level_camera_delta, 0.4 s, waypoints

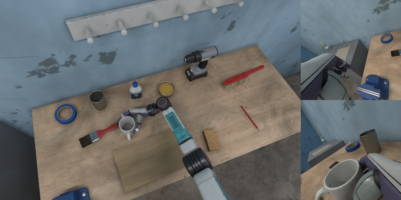R -95 945 318, -49 44 -75, -83 0 55, 79, tips 15 4 122, 21 102 119, 4 93 123, -12 93 120, -28 93 102. L -207 588 -84, 0 100 0, 91 0 -42, 93, tips 15 10 122, 21 -103 119, 4 -105 123, -13 -106 119, -28 -101 98. Camera 998, 2 89 45, 100 -2 0

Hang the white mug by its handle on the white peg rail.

R500500500500500500479t501524498i500487503m500490499r500499500l500499501 L500501500
